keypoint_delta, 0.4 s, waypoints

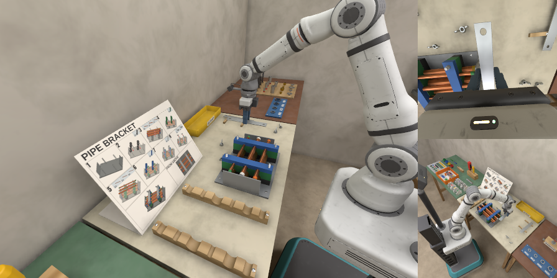R 164 427 821, 0 100 1, 43 -1 90, 30. Base. Camera 558, -2 54 84, 100 4 0

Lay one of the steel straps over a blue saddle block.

R518499402513500525488501472 B500500500
